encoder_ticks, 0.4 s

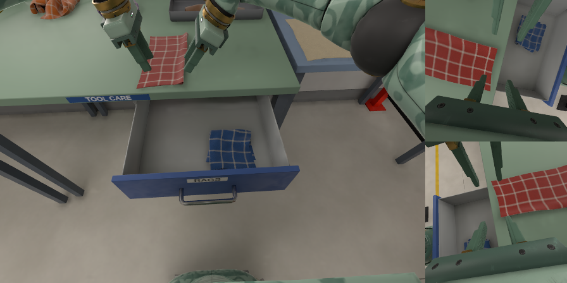R joints 105 5 -98 45 -78 79 -80, 648 32 949, 0 54 -84, 100 1 1, 42. L joints 111 21 -104 56 -93 94 -85, 648 141 956, 0 -24 -97, -100 -1 0, 42. Torso joints 248. Base. Head -3 56. Camera 177 -4 1270, 56 -3 -83, -5 -100 0
3238,2105,937,2557,1159,2948,1138,42,3316,2286,864,2685,990,3119,1076,42,248,0,0,2048,2013,2686

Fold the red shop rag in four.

3237,2105,937,2557,1159,2948,1137,42,3316,2286,864,2685,990,3119,1076,42,248,33,7,2048,2013,2686
